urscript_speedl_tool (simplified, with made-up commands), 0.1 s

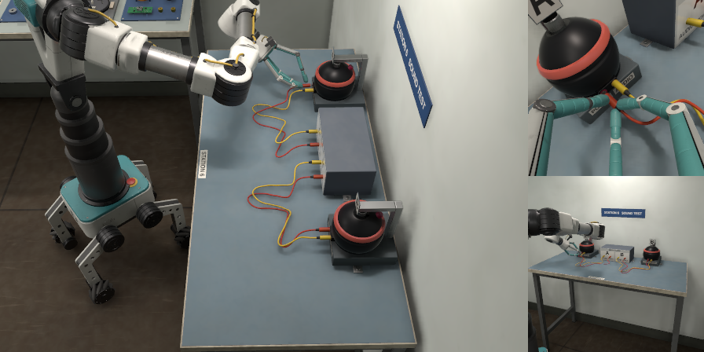R 119 1076 1271, 74 59 -31, -67 65 -35, 10, tips 0 -17 199, 6 4 197, -8 4 198. Base. Camera 1128, 0 77 63, 100 0 0

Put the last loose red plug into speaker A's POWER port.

speedl(in_tool([0.000, 0.000, 0.000, 0.00, 0.00, 0.00]), a=5)
rq_move(255)
set_thumb([0.000, 0.000, 0.000])
set_index([0.000, 0.000, 0.000])
set_middle([0.000, 0.000, 0.000])
set_base([0.000, 0.000, 0.00])
